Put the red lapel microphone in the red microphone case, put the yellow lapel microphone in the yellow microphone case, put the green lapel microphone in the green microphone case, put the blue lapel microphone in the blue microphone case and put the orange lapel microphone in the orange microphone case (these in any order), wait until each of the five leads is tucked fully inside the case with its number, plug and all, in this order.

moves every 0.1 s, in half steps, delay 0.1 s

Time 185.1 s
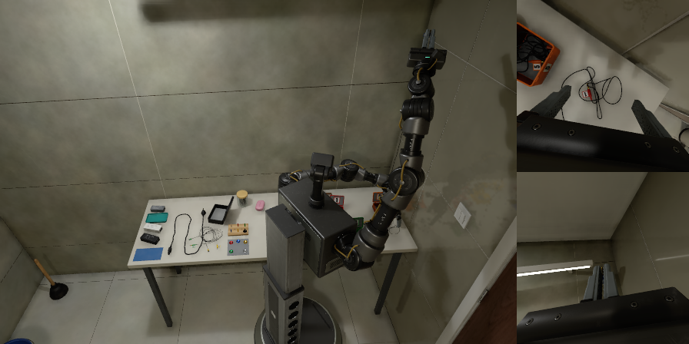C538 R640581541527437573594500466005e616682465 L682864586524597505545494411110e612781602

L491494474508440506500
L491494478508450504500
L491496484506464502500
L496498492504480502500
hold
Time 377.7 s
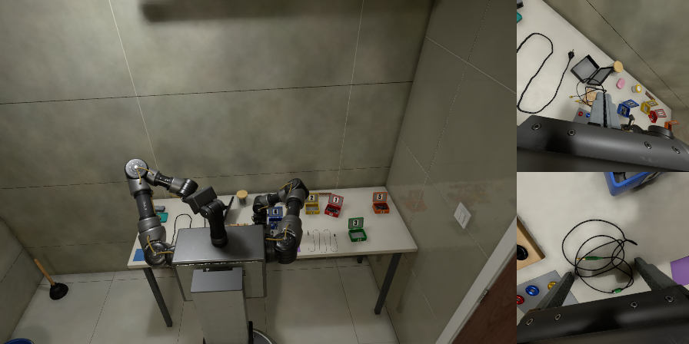C538 R486880567500600500599500486110e534773558 L416797573519571568588457520002e352717536

hold
hold
hold
R500500500500500500460
R500500500500498500460
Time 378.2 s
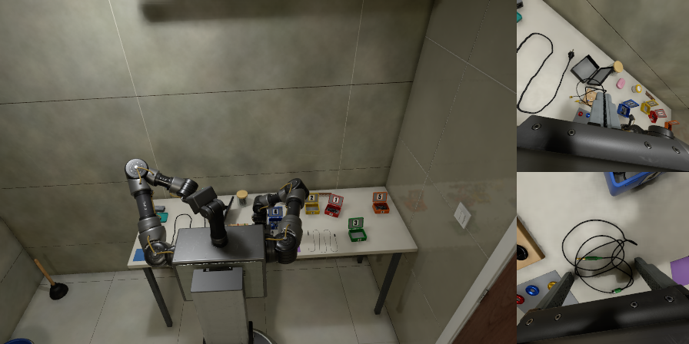C538 R487880567500600500599500486110e534773558 L416797573519571568588457520002e352717536

R500500500500498500460
R500500500500500502460
R500500500500500502490
R500500500500500500490
R498500500500500500490
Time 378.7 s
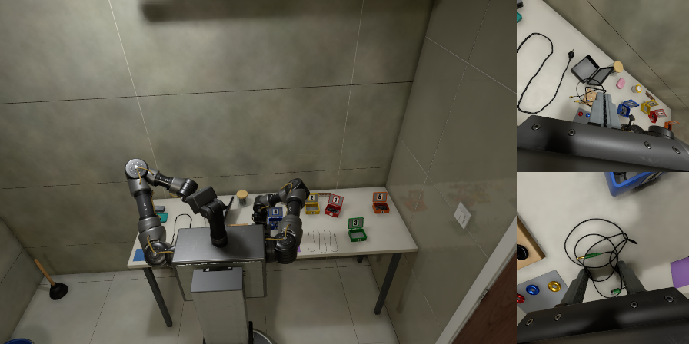C538 R487880567500600500599500487050e534773558 L416797573519571568588457520002e352717536

R500500500500500500490
R500500498500500500490
R500500498500500500490
R500500500500500500490
R500500500500500500490
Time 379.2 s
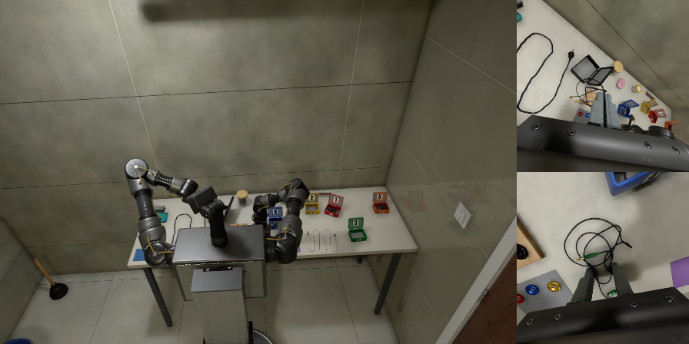C538 R487880567500600500599500487031e534773558 L416797574519571568588457520002e352717536

R500500500500500500490
R500500500500500500490
R500500500500500500490
R500500500500500500491
R500500500500500500496
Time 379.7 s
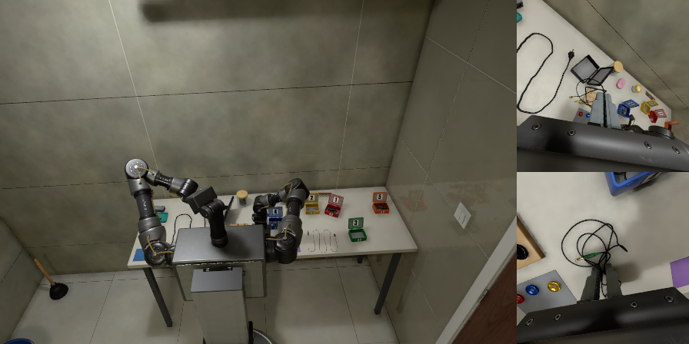C538 R487880567500600500599500487009e534773558 L416797574519571568588457520002e352717536

hold
R500500500500500500497
hold
R500500500500500500505
hold
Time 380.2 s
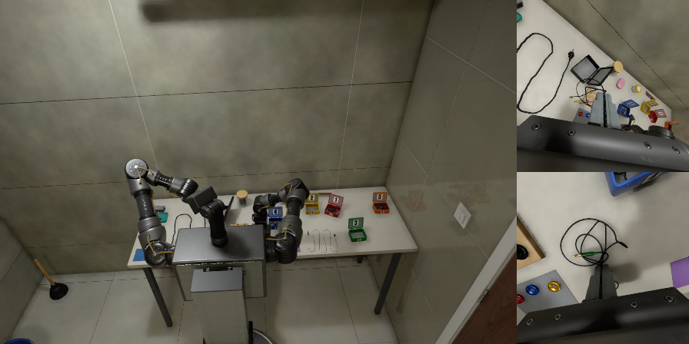C538 R487880567500600500599500487002e534773558 L416797574519571568588457520002e352717536

hold
R500500500500500500497
hold
hold
R500500500500500500505
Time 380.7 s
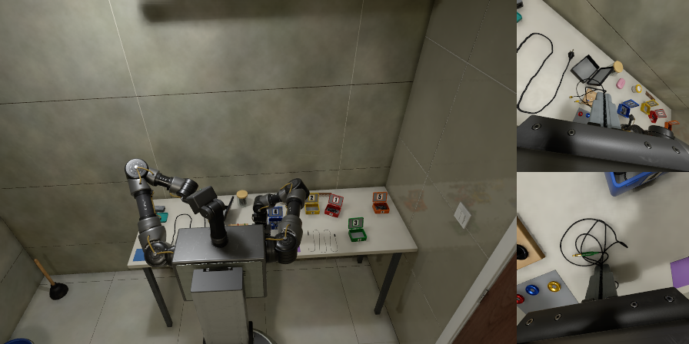C538 R487880567500600500599500487002e534773558 L416797574519571568588457520002e352717536

hold
hold
R500480498500496500500 L500492500502500500500
R500462498500492500500 L500484502504500498500
R500450500502492500500 L500480502506500498500
R500450500500492500500 L500480500506500498500
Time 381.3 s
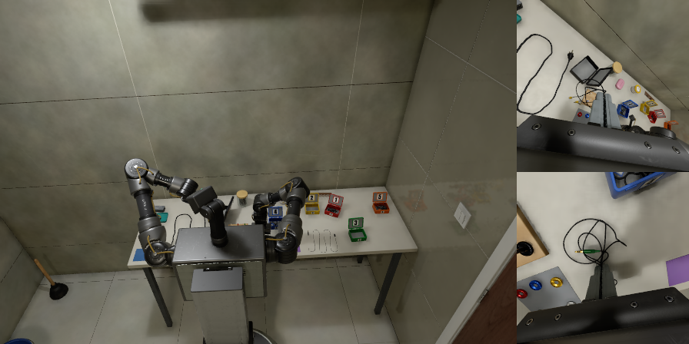C538 R487875567500600500600500490004e535768558 L416795574520570569587456520002e351716535

R500448500500490500497 L502482500506500500500
R502448500500490500500 L502482502506500498500
R500448498500490500500 L502480504506500498500
R500448498500490500505 L500480502
R500448500500488500505e502452492 L500482502504500500500
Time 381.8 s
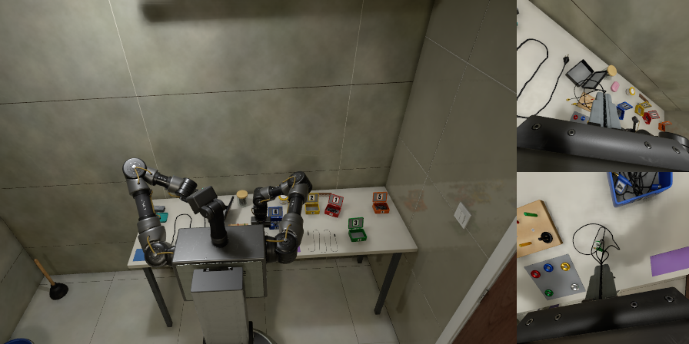C538 R487861567500600500600500499002e538758557 L417790574521566573587454517002e351714533

R500450502502486500500e502454492 L500482502506500498500
R498448504506482500500 L500480502506500498500
R498446508510476502497 L500480502506500498500
R497438516518464501500 L502482502506500500500e501484488
R495430522528452501505 L502480502506500500500e503478482
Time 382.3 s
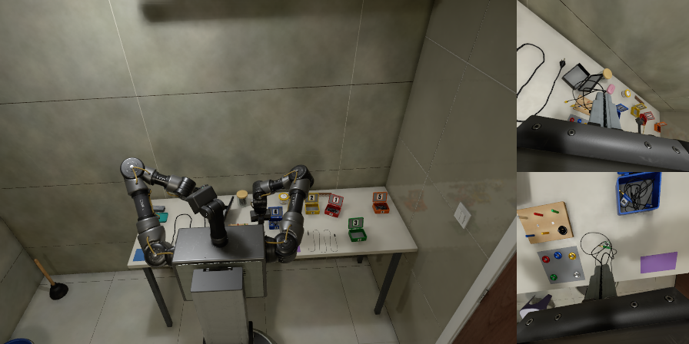C538 R486847568498600506599501516001e539746554 L417786575522562575586451515002e351711530

R493430526536444500500 L502480500506500498500e503478480
R491432528538442496500 L500482500e501480482
R491434528540442492500 L500490500
R492434530542444490500 L498496502502500500500
R492436530541446486500
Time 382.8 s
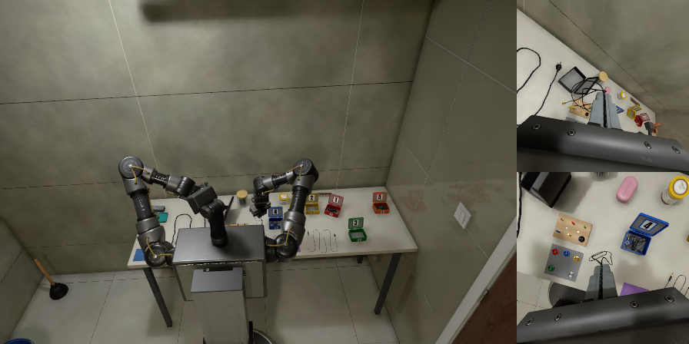C538 R484829575491593536578484560003e544734548 L417782575522559577586450514002e351707527

R493436530543448482500
R493436528543450478500
R493436528543454476500e501470484
R493446524537462478500e499474486
R493460518529472483500
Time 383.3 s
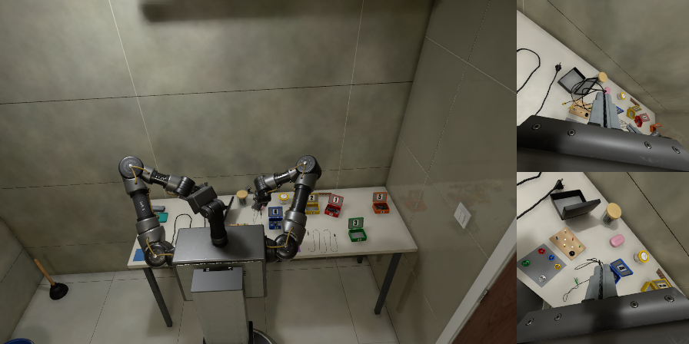C538 R483812583484576563540446575003e545726544 L417782575522559578586450513002e351708527

R497476510517484489500
hold
hold
hold
hold
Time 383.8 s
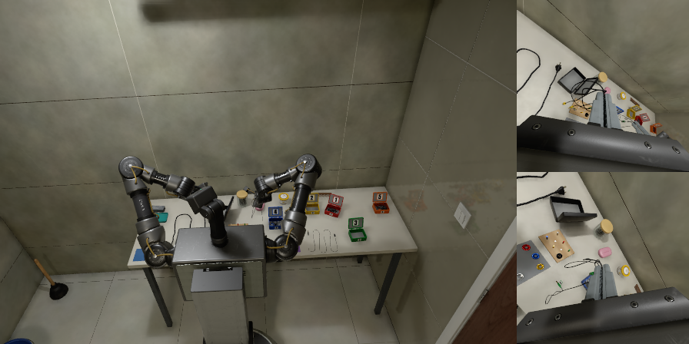C538 R482808585483570569528437572003e545725543 L417782575522559578586450513002e351708527

hold
hold
hold
hold
R500500500
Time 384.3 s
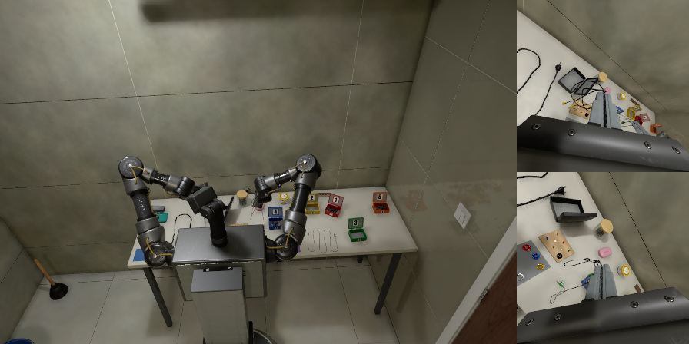C538 R482808585483570569529437572003e545725543 L417782575522559578586450513002e351708527

hold
hold
hold
hold
hold
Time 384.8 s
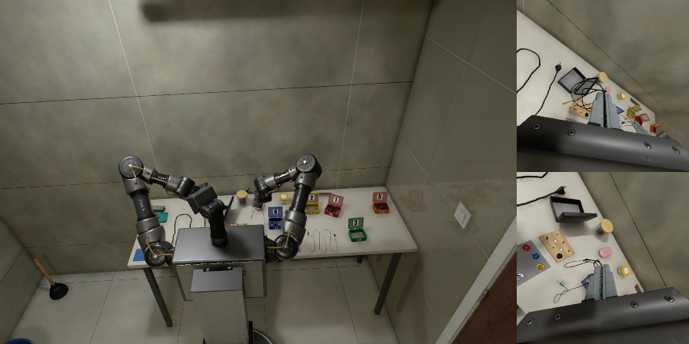C538 R482809585483570569529437572003e545725543 L417782575522559578586450513002e351708527

hold
hold
hold
hold
hold
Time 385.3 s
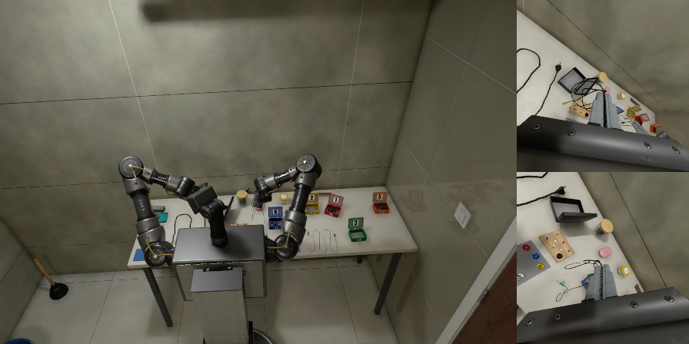C538 R482809585483570569529437572003e545725543 L417782575522559578586450513002e351708527

hold
hold
hold
hold
hold
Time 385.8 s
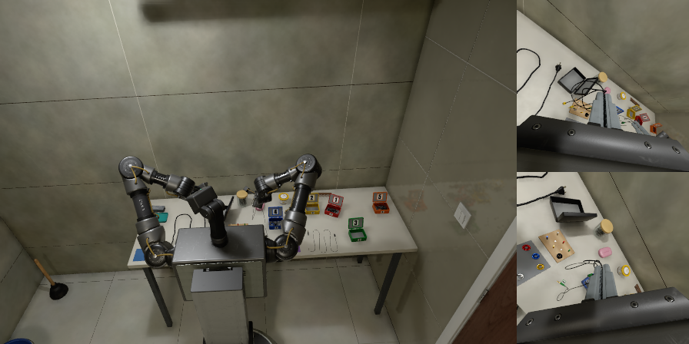C538 R482808585483570569529437572003e545725543 L417782575522559578586450513002e351708527

hold
hold
hold
hold
hold
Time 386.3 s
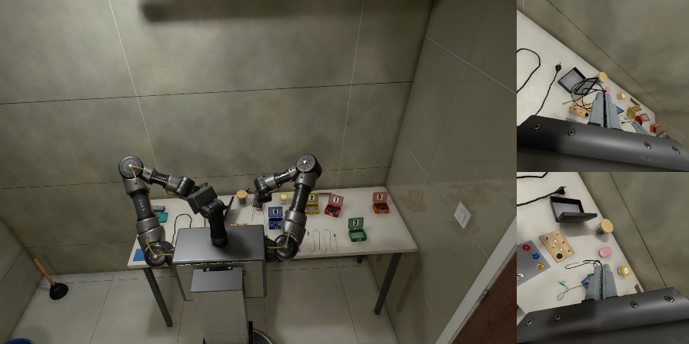C538 R482808585483570569529437572003e545725543 L417782575522559578586450513002e351708527

hold
hold
hold
hold
hold
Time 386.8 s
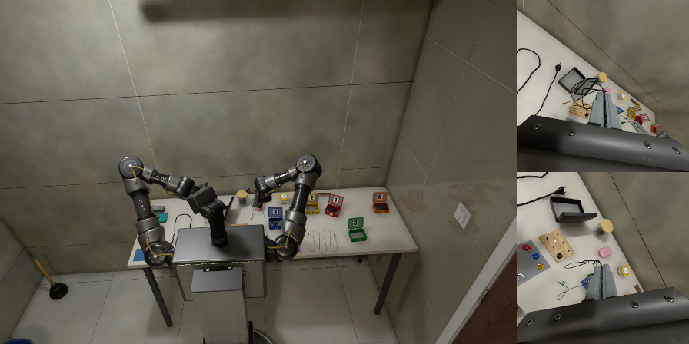C538 R482809585483570569529437572003e545725543 L417782575522559578586450513002e351708527

hold
R520510497492510508500
R540522492487522519500
R555532485481532525500
R559536479479536529500
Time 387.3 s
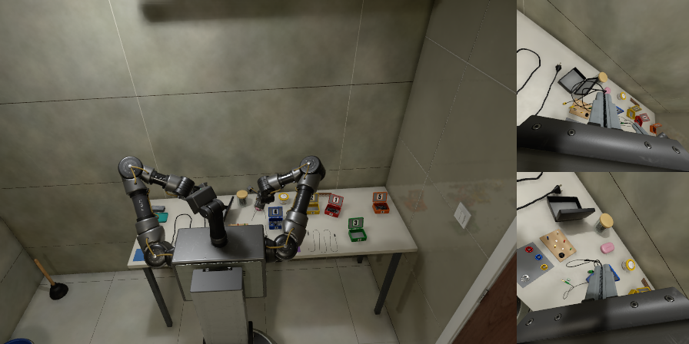C538 R489813583484574565545447572003e552729542 L417782575522559578586450513002e351708527

R555538469477540529500
R546540460475544529500
R538542452474548531500e527512487
R531546448474552531500
R521546445474556531500
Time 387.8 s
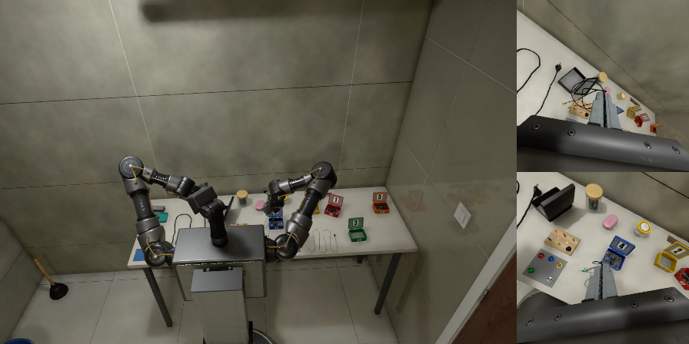C538 R500823572486583554582479553003e563734538 L417782575522559578586450513002e351708527

R511550441471558529500
R497550444473560527500
R483550447473560525500e448502533
R470548453473560523500
R460548460473562521500
